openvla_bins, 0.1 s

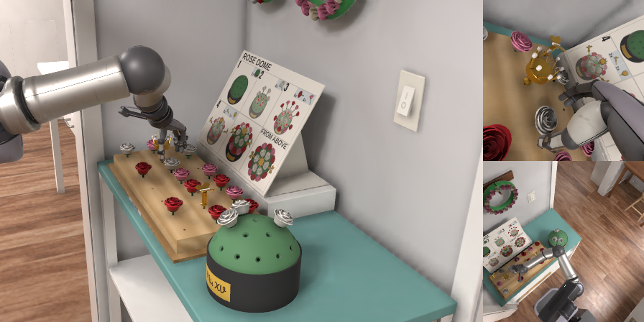R -187 -23 1486, -3 92 39, 55 -31 78, 59, tips 12 3 105, 20 74 105, 5 74 105, -8 34 55. Base. Camera 1503, 3 -92 -39

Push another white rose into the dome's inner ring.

128 131 129 128 129 128 160 128 129 128 128 126 128 128 126 128 128 128 128 128 128 128
